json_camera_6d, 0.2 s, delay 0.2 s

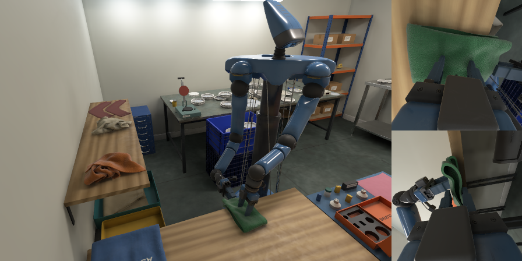R 210 382 1205, 35 41 -84, 1 89 45, 28. L 248 404 1102, -19 91 36, -35 -41 85, 56. Base. Camera 1676, -2 -90 -44
{"right": {"position": [0.210, 0.382, 1.205], "rotation": [-0.938, 0.167, -0.305, 0.014, 0.895, 0.447], "gripper": 0.028}, "left": {"position": [0.248, 0.404, 1.102], "rotation": [-0.920, -0.031, -0.391, -0.346, -0.407, 0.845], "gripper": 0.056}, "base": [0.000, 0.000, 0.000]}

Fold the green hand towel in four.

{"right": {"position": [0.212, 0.379, 1.198], "rotation": [-0.937, 0.166, -0.306, 0.008, 0.888, 0.459], "gripper": 0.020}, "left": {"position": [0.248, 0.405, 1.103], "rotation": [-0.919, -0.030, -0.393, -0.348, -0.409, 0.844], "gripper": 0.056}, "base": [0.000, 0.000, 0.000]}
